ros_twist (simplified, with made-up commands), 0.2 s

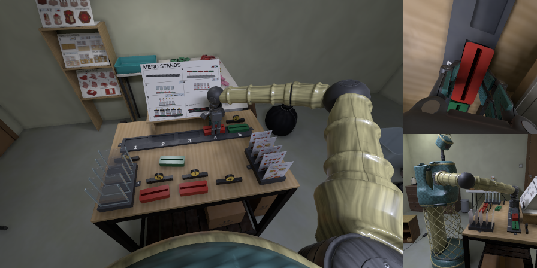R 799 -338 21, 8 -6 -99, 98 -15 9, 49. Base. Head -19 44. Camera 127 -27 680, 68 -23 -69, -32 -95 0

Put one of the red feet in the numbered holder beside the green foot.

twist: {linear: {x: -0.013, y: 0.016, z: -0.018}, angular: {x: 0.00, y: 0.00, z: 0.00}}
gripper: {position: 0.036}
cmd_vel: {linear: {x: 0.000, y: 0.000}, angular: {z: 0.00}}
head: {pan: 0.00, tilt: 0.00}
